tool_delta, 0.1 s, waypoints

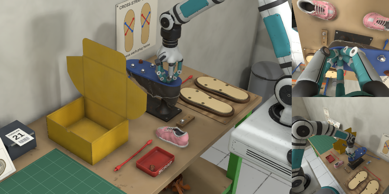R 116 898 1519, 0 100 0, -13 0 99, 10, tips 0 -13 146, 13 -5 146, 7 11 146, -8 10 146, -12 -4 146. Base. Camera 1906, 2 55 84, 100 -3 0

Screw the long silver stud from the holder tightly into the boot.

R501500500500500574490t500511494i482508488m491484489r510488491l516505490 B500500500
